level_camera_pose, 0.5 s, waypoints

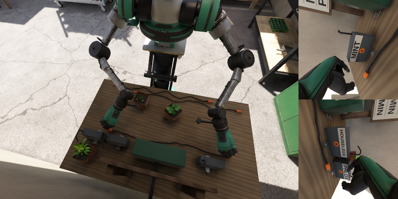R -277 740 280, -74 67 4, -6 0 -100, 19, tips 15 23 124, 15 71 126, 6 43 74, -10 40 66, -21 39 60. L 380 746 121, 63 73 -28, 31 9 95, 19, tips 15 -23 124, 15 -71 125, 6 -44 74, -10 -41 66, -21 -39 60. Base. Camera 837, -3 86 50, 100 3 0
R431685320426567504494500400019t500500500i500500500m500500500r500500500l500500500 L595687280563573472531509595019t500500500i500500500m500500500r500500500l500500500 B500500500

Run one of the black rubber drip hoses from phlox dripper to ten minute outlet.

R434696318426567504495499400019i500500499m500500499l500500499 L599694277563572472532509594019i499500500r500501501l501500500 B500501501
